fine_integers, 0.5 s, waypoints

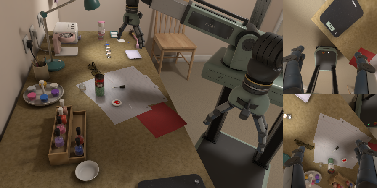R 220 -682 216, 0 0 -100, 0 100 0, 126, tips 0 -75 146, 12 74 147, -12 74 147. L 591 -60 244, 0 0 -100, 0 -100 0, 126, tips 0 75 145, 12 -74 147, -12 -74 147. Camera 1099 -67 656, -70 -41 -58, -55 83 8
21988,-68250,21639,0,31413,28,12610,0,-7488,14559,1152,7362,14675,-1152,7362,14675,59092,-6029,24436,-31388,-13,-31,12610,0,7516,14544,1151,-7409,14653,-1152,-7409,14653

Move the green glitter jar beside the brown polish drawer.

21965,-68281,19337,6,31418,8,12610,0,-7487,14560,1151,7360,14675,-1152,7360,14675,59099,-6058,22157,-31398,-8,-33,12610,0,7516,14544,1151,-7409,14653,-1152,-7409,14653
